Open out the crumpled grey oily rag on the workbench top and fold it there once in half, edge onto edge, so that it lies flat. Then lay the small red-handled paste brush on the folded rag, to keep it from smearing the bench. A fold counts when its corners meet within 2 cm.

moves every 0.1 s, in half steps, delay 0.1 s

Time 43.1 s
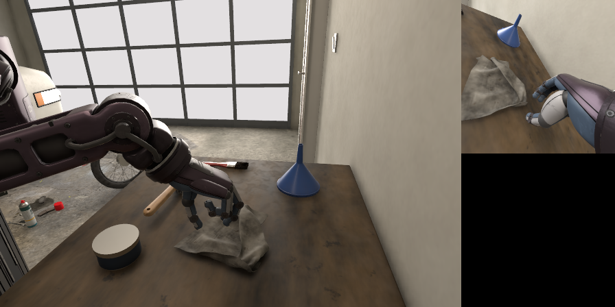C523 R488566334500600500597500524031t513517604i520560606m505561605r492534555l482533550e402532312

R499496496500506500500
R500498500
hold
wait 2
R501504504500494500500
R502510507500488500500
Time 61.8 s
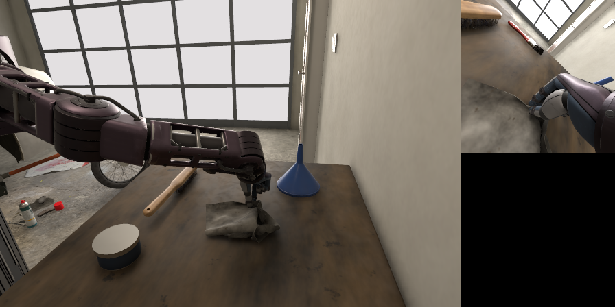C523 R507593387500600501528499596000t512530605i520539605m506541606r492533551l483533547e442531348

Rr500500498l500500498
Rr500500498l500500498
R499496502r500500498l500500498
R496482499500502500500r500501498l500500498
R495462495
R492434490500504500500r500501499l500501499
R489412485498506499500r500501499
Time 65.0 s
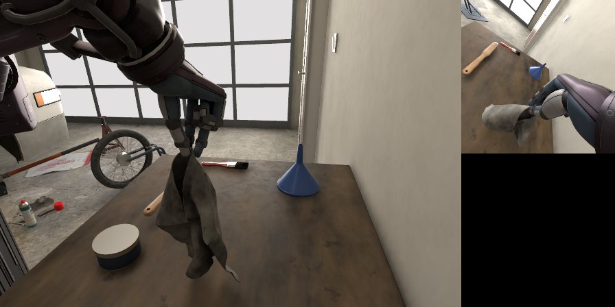C523 R485533329501600500555500584000t512530605i520539604m506541606r491536547l481535543e409503313

hold
hold
hold
hold
hold
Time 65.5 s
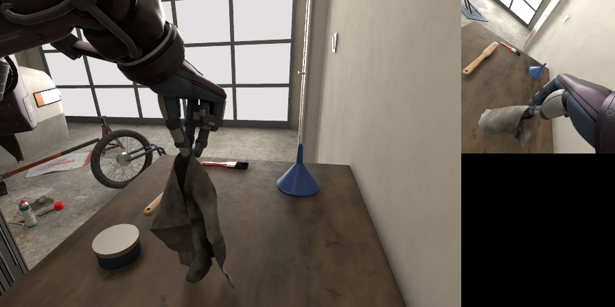C523 R485533329500600500555500584000t512530605i520539604m506541606r491536547l481535543e409503313

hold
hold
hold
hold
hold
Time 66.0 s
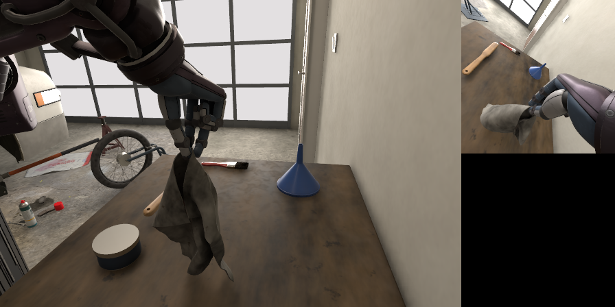C523 R485533329501600500555500584000t512530605i520539604m506541606r491536547l481535543e409503313

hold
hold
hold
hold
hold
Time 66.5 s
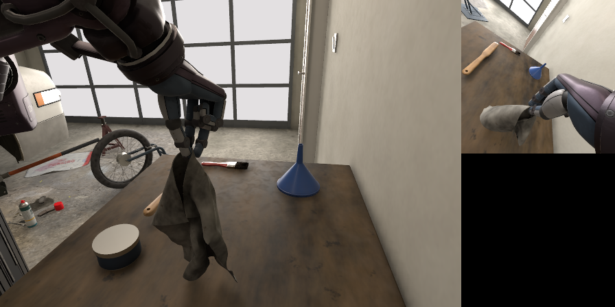C523 R485533329500600500555500584000t512530605i520539604m506541606r491536547l481535543e409503313

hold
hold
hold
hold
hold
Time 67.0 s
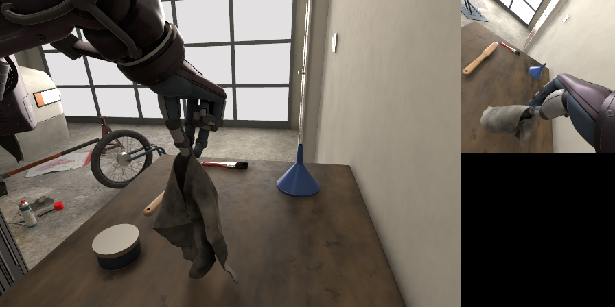C523 R485533329500600500555500584000t512530605i520539604m506541606r491536547l481535543e409503313

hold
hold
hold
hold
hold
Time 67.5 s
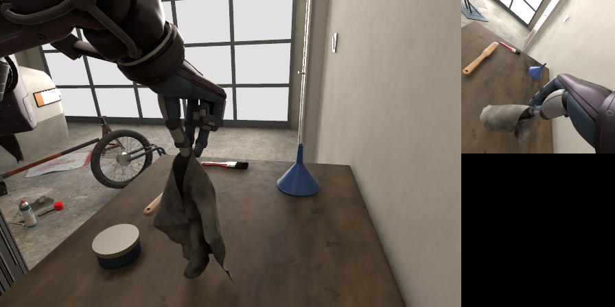C523 R485533329500600500555500584000t512530605i520539604m506541606r491536547l481535543e409503313

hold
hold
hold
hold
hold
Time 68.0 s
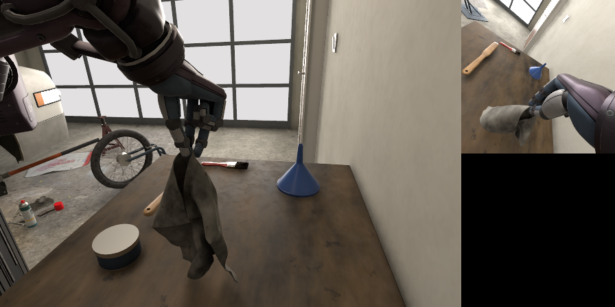C523 R485533329500600500555500584000t512530605i520539604m506541606r491536547l481535543e409503313

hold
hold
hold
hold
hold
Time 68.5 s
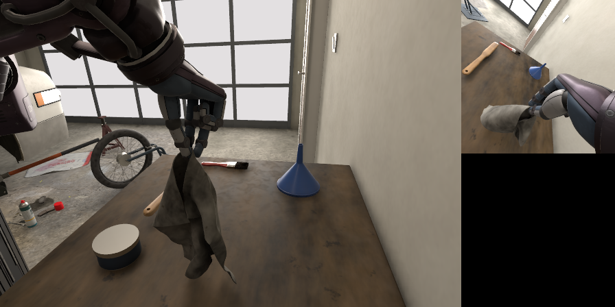C523 R485533329500600500555500584000t512530605i520539604m506541606r491536547l481535543e409503313

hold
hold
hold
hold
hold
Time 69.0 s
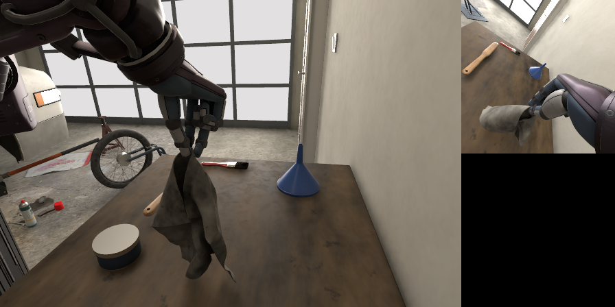C523 R485533329500600500555500584000t512530605i520539604m506541606r491536547l481535543e409503313

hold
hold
R497516495
R496534493501502502500e492490498
R500554506501500502500
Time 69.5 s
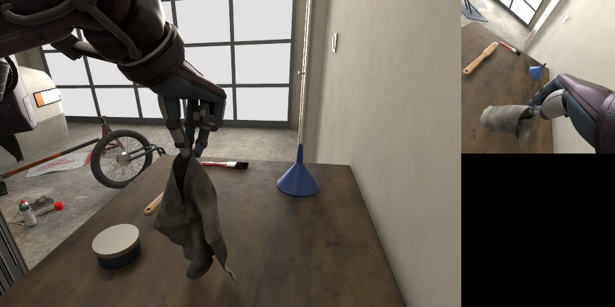C523 R485534329500600500555500584000t512530605i520539604m506541606r491536547l481535543e409502312

R507560529499496502500
R518556558500492500500
R525546579500490500500
R528534592500492500500
R529526596500492500500
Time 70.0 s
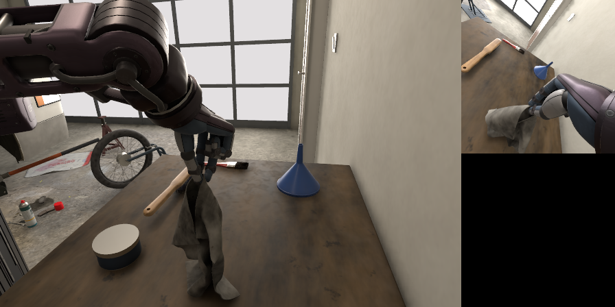C523 R488547339499600500551500586000t512530605i520539604m506541606r491536547l481535543e414505315

R529528596498492499500
R527532596498492499500
R528538592493494502500
R526544590491494504500
R527550588488494505500
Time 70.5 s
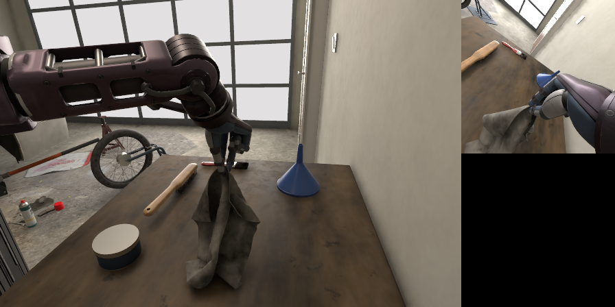C523 R495555361498600497546503589000t512530605i520539604m506541606r491536547l481535543e425514323

R525554585488494505500
R524560581488494505500e550534561
R522564576488490505500
R521568571487488503500
R517570569487488503500
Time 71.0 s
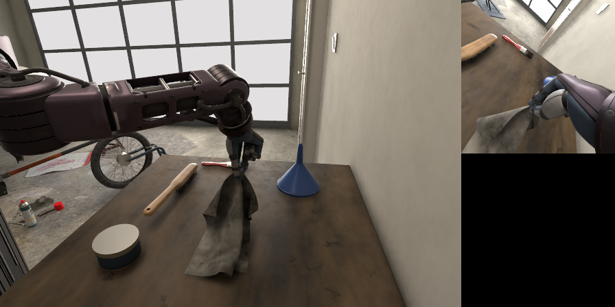C523 R501569379493599488539514591000t512530605i520539604m506541606r491536547l481535543e438523338

R514564557489490503500
R511558546491494504500
R509554537491496502500
R508550531492498500500
R506544526494500500500
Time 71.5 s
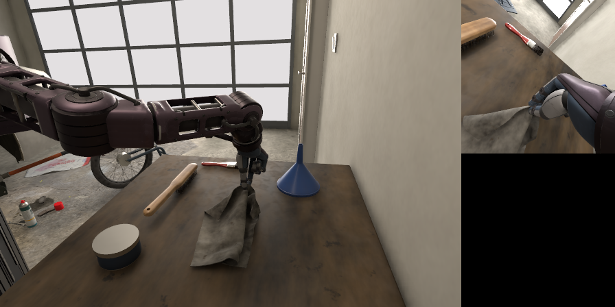C523 R505584391491597479533523592000t512530605i520539604m506541606r491536547l481535543e444529352

R503538521496500501500
R501524513
R498508506498500499500
hold
hold
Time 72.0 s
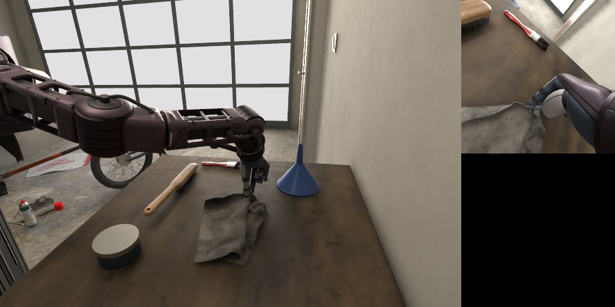C523 R506591394491597476533526591000t512530605i520539604m506541606r491536547l481535543e445532356

hold
hold
hold
R496498499
hold
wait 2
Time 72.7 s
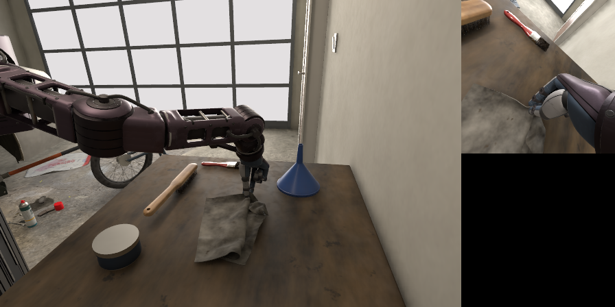C523 R506590394491597476533526591000t512530605i520539605m506541606r491536547l481535543e445532356

hold
Rt501508497i499500500m499499498r500500501l500500501
Rt501499499i500510502m500508499r500499503l501498504
Rt500493499i500516501m500514499r500499505
Rt500490500i500514500m500514500l500499503
Rt500492500i500510499
Rr500500502l500500501
Rt500499500m500501500l500500501
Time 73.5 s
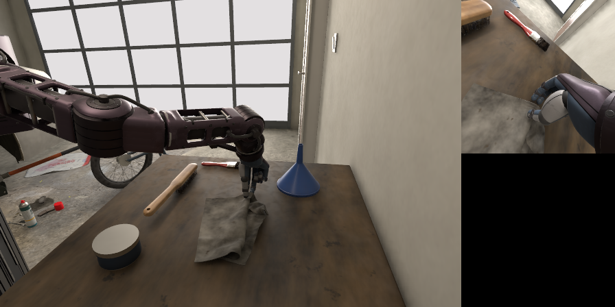C523 R506590394491597476533526591021t512522604i520556605m506557606r491535552l481534547e445532356

Rr500500502l500500501
Rl500500501
R498496499l501500501
R498484499502504499500r500500501
R497468497507510498500
R496446493512518495500r500499501l500500501
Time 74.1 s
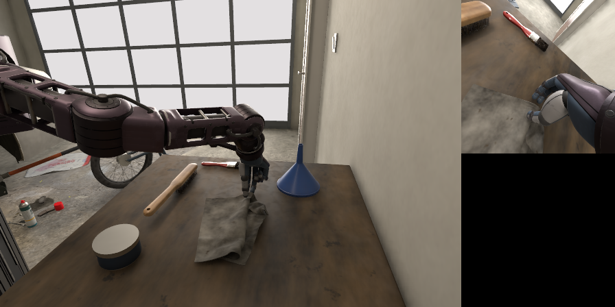C523 R506588394491597478535524590023t512522605i520557605m506557606r491535555l482534549e444531354

R494430484515526491500
R490430468515530491500l500499501
R484444450512532493500
R477460428510536494500
R474472410508538494500
